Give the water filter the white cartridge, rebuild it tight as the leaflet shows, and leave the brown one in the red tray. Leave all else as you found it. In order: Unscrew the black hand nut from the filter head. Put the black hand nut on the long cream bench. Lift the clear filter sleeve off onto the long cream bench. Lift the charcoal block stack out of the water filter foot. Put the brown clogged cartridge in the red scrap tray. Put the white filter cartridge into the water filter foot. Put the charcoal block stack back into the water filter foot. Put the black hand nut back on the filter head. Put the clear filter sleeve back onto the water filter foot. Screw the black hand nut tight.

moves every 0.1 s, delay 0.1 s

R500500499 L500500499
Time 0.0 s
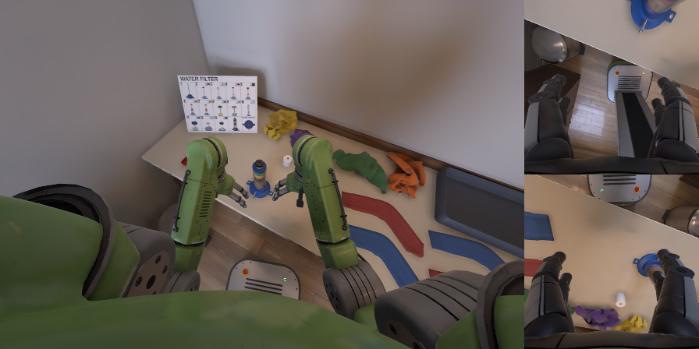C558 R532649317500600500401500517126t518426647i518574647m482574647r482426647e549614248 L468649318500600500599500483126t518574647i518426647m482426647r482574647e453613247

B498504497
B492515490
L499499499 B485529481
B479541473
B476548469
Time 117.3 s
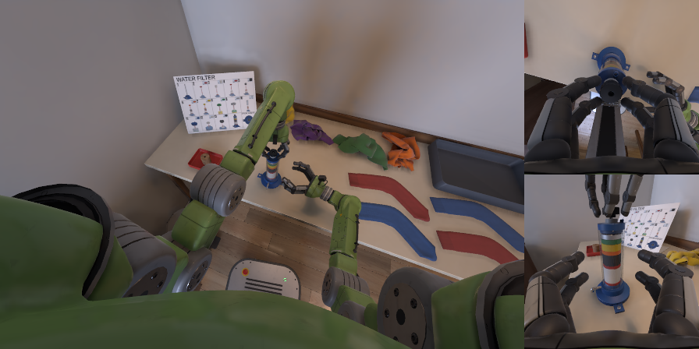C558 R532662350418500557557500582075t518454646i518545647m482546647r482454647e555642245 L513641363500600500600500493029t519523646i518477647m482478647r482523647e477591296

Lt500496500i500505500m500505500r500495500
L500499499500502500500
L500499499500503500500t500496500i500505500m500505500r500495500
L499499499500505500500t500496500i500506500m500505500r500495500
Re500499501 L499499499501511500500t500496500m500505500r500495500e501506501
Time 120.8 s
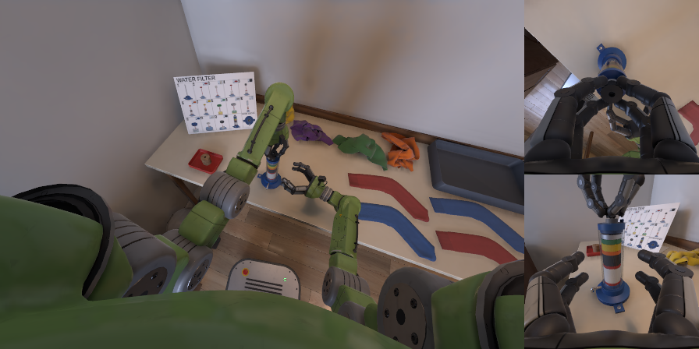C558 R532663350418500557557500582075t518454646i518545647m482546647r482454647e555641246 L513643363500600500595500531012t519514646i518486646m482489646r482511645e478604298

hold
Lt500495498i500509497m500504498r500494498
Lt500497498i500507497m500502498r500496498
Lt500498499i500505498m500502499r500497499
L499499499500499500500t500499500i500502500m500501500r500499500
L499498499500498500500t500500501i500501500m500500501r500501500
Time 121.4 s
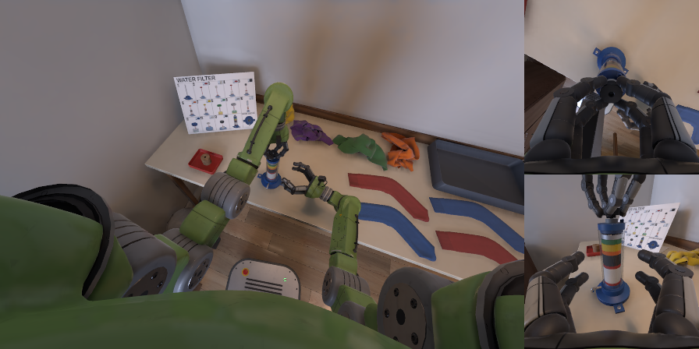C558 R532663350418500557557500582075t518454646i518545647m482546647r482454647e555641246 L513643363500600500598500521013t519514645i518485646m482488646r482511645e479604298

L499499499500494500500t500501500i500499500m500499500r500501500
L499499499500487500500t500502500i500498500m500499500r500502500
L499499498500470500500t500503500i500497500m500498500r500503500
L499499498500453500500t500506500i500494500m500493500r500507500
L499499499500445500500t499506500i500493500m500492500r500509501
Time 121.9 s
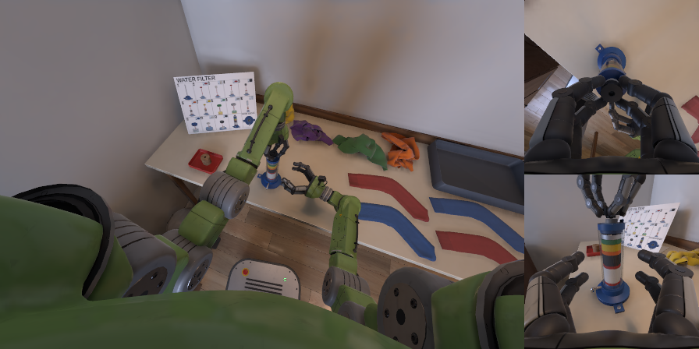C558 R532663350418500557557500582075t518454646i518545647m482546647r482454647e555641246 L513643363500600500580500559020t519518646i518482647m482485646r482515645e478602297

L499499499500443500500i500495500r500508501
L500500499500443500500t500501500i500498500
L500500499500443501500r500502501
L499499499500443501500
L499499499500442500500m500499500
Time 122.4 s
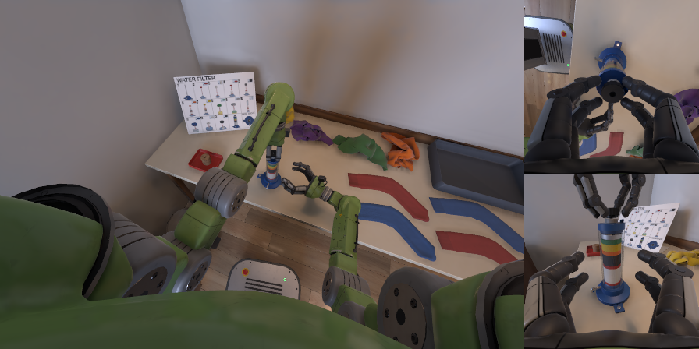C558 R532663350418500557557500582075t518454646i518545647m482546647r482454647e555641246 L513643363500600500489500599029t519522646i518477647m482478646r482523647e477595296

L499499499500442500500e499496500
L499499499500443500500e500501501
L499499499500443500500e500501501
L499499499500442500500e500499501
L499500499500442500500e500499501
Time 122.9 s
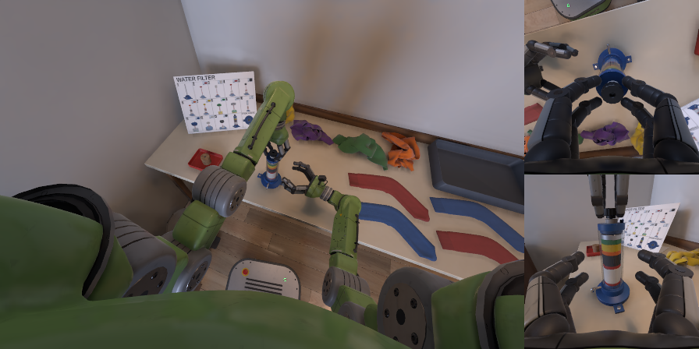C558 R532663350418500557557500582075t518454646i518545647m482546647r482454647e555641246 L513642363500600500408500539029t519522646i518477647m482478646r482523647e477593296

L500500499500443500500t500501501e500500501
L500499499500443500500e500501501
L499499499500442500500e500501501
L499499499500442500500e500500501
L499500499500443500500e500500501
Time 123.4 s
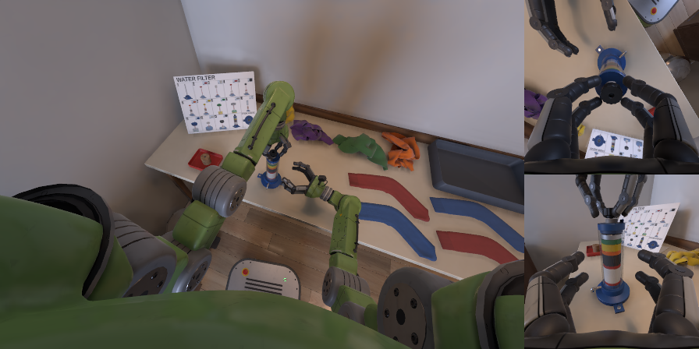C558 R532662350418500557557500582075t518454646i518545647m482546647r482454647e555641246 L513642363500600500421500439030t519523647i518477647m482478646r482523647e477593296

L499500499500443500500e500501501
L499499499500442500500
Re500499501 L500499499500443500500e500499501
L500499499501443500500e501502501
L499500499500442500500e501502501
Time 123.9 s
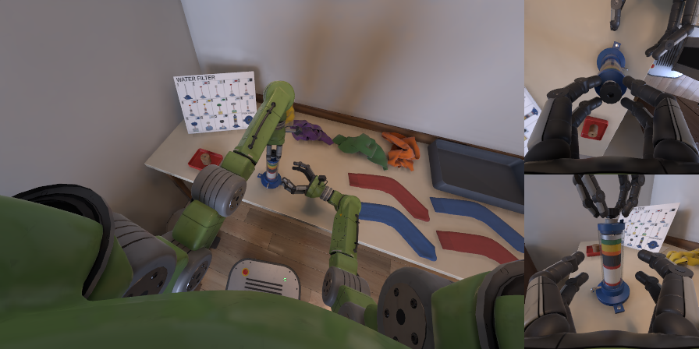C558 R532663350418500557557500582075t518454646i518545647m482546647r482454647e555641246 L513642363500600500514500401030t519523647i518477647m482478646r482523647e477593296

L499499499500442500500e500500501
L499499499500443500500e501501501
L500499499500443500500e501500500
L500499499500442500500e501500501
L499499499500446501500
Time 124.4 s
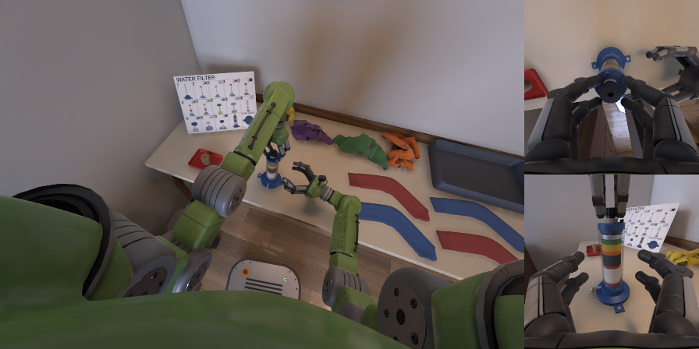C558 R532663350418500557557500582075t518454646i518545647m482546647r482454647e555641246 L513642363500600500593500463030t519523647i518477647m482478646r482523647e477593296

L499500499500466501500
L499499499501487500500
hold
hold
hold
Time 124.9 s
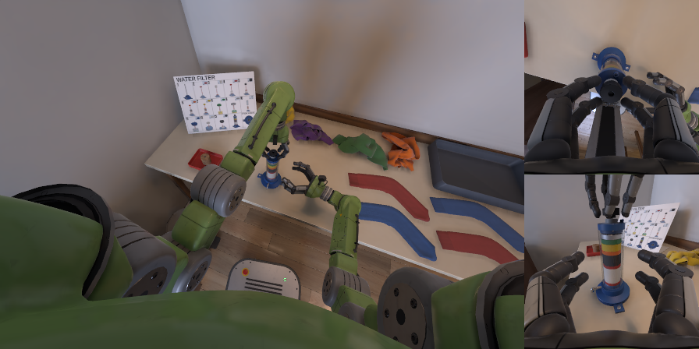C558 R532662350418500557557500582075t518454646i518545647m482546647r482454647e555641246 L513642363500600500600500493030t519523647i518477647m482478646r482523647e477592295

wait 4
L499499499500501500500t499494500i500506500m500504501r500495500
L499499499500502500500
L499499499500503500500t500494500m500505501r500494500
L499500499500504500500t500495500i500506500m500506500r500494500
L499500499500510500500t500497499i500503499m500504499r500497499
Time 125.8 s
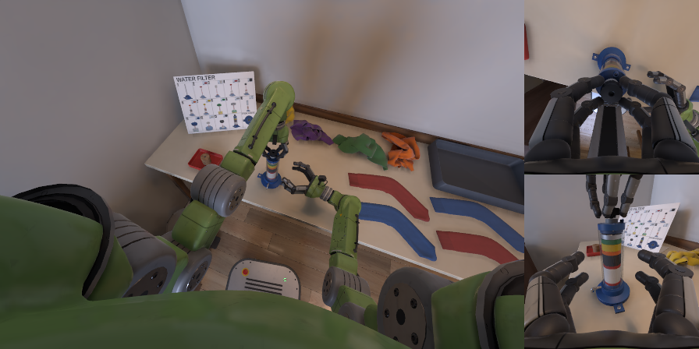C558 R532662350418500557557500582075t518454646i518545647m482546647r482454647e555641246 L513642363500600500599500490019t518517647i518482647m482482647r482518647e477592296

L499499498500520500500t500494498i500508497m500508497r500493497
Re500499501 L499499498500536500500t500496498i500506498m500505498r500496498e501510502
L499499498500549500500t500496498i500505498m500504498
L499499498500555500500t500496498i500506498m500503498r500497499
L500499498500556500500t499495498i500508497m500505498r500495498
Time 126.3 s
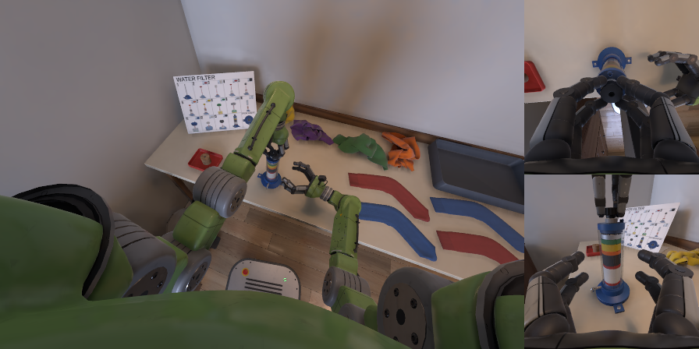C558 R532662350418500557557500582075t518454646i518545647m482546647r482454647e555641245 L513642363500600500577500436013t519514646i518485646m482487646r482513645e477596296

Re501499501 L500499498500557500500i500509497m500506498r500494498e502513504
L500499499500557500500t499494498i500511496m500508497r500494498
L499499499500557500500i500512495m500510496r500493497e501505503
Re500502501 L500499498499556500500t500494497m500509496e500498501
L500499498499557500500
